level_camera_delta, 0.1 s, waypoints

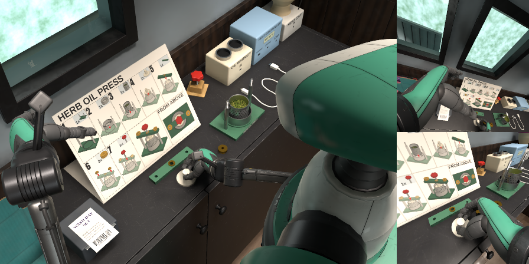R -31 1113 827, -61 79 3, 6 1 100, 18, tips 15 30 124, 24 63 125, 7 63 125, -10 40 66, -21 39 59. L -242 606 556, 36 55 75, 92 -6 -39, 96, tips 15 12 123, 21 -106 124, 4 -106 125, -13 -107 122, -28 -104 102. Base. Camera 1150, 0 75 66, 100 0 0

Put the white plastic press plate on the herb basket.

R499501500500502500482t502520493i499491497m499491496r500500497l500500497 L500500500500500500500 B500500500
